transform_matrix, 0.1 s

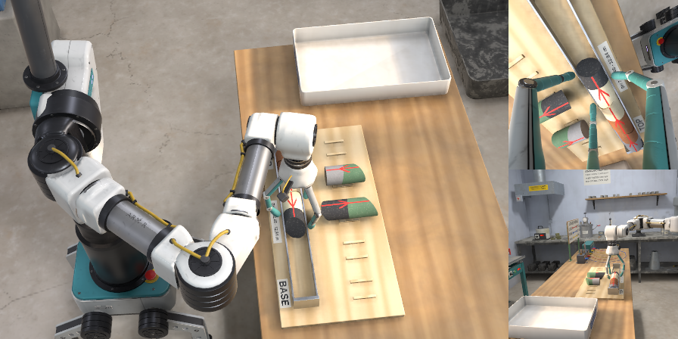R 524 -140 844, 0 0 -100, -55 84 0, 82, tips 0 -48 199, 41 24 199, -41 24 199. Camera 470 -1030 2228, -3 59 -80, 100 -3 -6
matrix: -0.837 -0.547 -0.003 0.524 -0.547 0.837 0.000 -0.140 0.002 0.001 -1.000 0.844; gripper: 0.082; thumb: 0.000 -0.048 0.199; index: 0.041 0.024 0.199; middle: -0.041 0.024 0.199

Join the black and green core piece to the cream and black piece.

matrix: -0.837 -0.547 -0.002 0.525 -0.547 0.837 -0.001 -0.140 0.002 0.001 -1.000 0.846; gripper: 0.083; thumb: 0.000 -0.048 0.200; index: 0.042 0.024 0.199; middle: -0.042 0.024 0.199
